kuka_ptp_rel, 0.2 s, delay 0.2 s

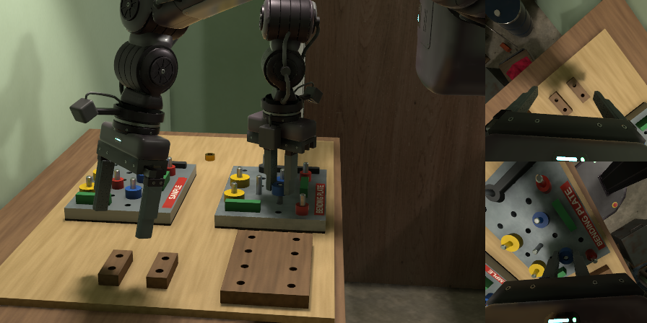R joints 98 0 -112 100 -67 4 130, 364 60 71, 0 0 -100, -87 50 0, 26. L joints 110 45 -126 88 -68 1 -3, 567 331 120, 16 17 -97, 70 -71 0, 110. Torso joints 778. Base. Camera 297 1242 523, 11 -94 -33, -99 -11 0

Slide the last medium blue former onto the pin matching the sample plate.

R: PTP_REL {A1 -0.51, A2 -0.17, A3 -0.41, A4 -0.41, A5 0.32, A6 -0.39, A7 -0.24}
R: GRIP(0.0)
